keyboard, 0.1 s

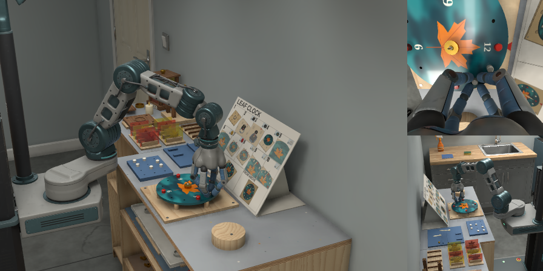R 17 821 1549, 0 100 0, 94 0 -35, 18, tips 0 -18 158, 19 0 158, 0 19 158, -19 0 158. Base. Camera 871, 0 38 93, 100 0 0

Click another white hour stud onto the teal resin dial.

> x18 thumb 0 1 0
